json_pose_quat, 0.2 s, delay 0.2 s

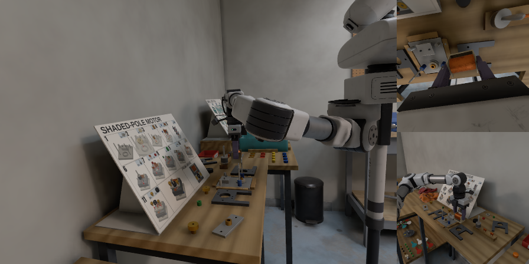R 617 -78 86, 0 0 -100, 8 -100 0, 57. Base. Camera 470 806 304, 32 -94 -13, -95 -31 -7
{"arm": {"position": [0.617, -0.078, 0.086], "rotation": [0.002, 0.999, 0.041, 0.001], "gripper": 0.057}, "base": [0.000, 0.000, 0.000]}

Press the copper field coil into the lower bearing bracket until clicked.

{"arm": {"position": [0.643, 0.018, 0.081], "rotation": [-0.002, 1.000, -0.001, 0.001], "gripper": 0.048}}
